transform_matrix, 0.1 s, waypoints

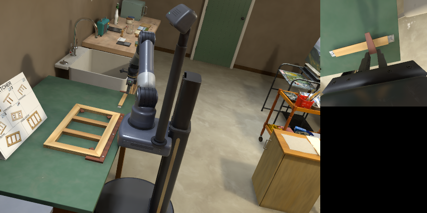R 225 -468 57, 7 0 -100, 2 -100 0, 22. Base. Camera -11 1493 1002, -1 -89 -46, -98 -9 20
matrix: 0.997 0.023 0.069 0.225 0.023 -1.000 -0.002 -0.468 0.069 0.003 -0.998 0.057; gripper: 0.022
base: 0.000 0.000 0.000

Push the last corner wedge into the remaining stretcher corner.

matrix: 0.995 0.084 0.057 0.241 0.083 -0.997 0.005 -0.414 0.057 0.000 -0.998 0.059; gripper: 0.000
